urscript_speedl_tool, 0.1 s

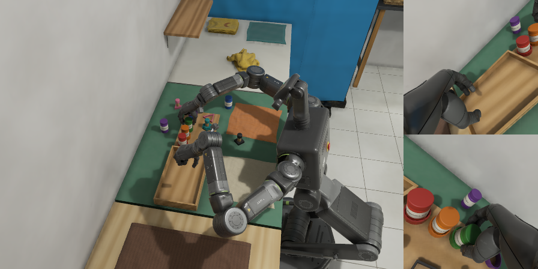R -82 1265 1349, 0 100 0, -98 0 21, 33, tips 14 21 124, 24 69 125, 6 68 125, -10 43 56, -22 42 51. L -69 1156 980, 0 100 1, 92 0 -39, 38, tips 15 -21 124, 24 -73 125, 6 -74 125, -10 -41 66, -22 -39 59. Base. Camera 1327, -1 71 71, 100 1 0

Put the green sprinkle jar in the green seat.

speedl(in_tool([0.000, 0.000, 0.000, 0.00, 0.00, 0.00]), a=5) # right
rq_move(204) # right
set_thumb([0.000, -0.090, 0.010]) # right
set_index([0.010, 0.040, 0.010]) # right
set_middle([0.000, 0.030, 0.010]) # right
set_ring([0.000, 0.000, 0.000]) # right
set_little([0.000, 0.000, 0.000]) # right
speedl(in_tool([0.000, 0.000, 0.000, 0.00, 0.00, 0.00]), a=5) # left
rq_move(155) # left
set_thumb([0.000, 0.000, 0.000]) # left
set_index([0.000, 0.000, 0.000]) # left
set_middle([0.000, 0.000, 0.000]) # left
set_ring([0.000, 0.000, 0.000]) # left
set_little([0.000, 0.000, 0.000]) # left
set_base([0.000, 0.000, 0.00])
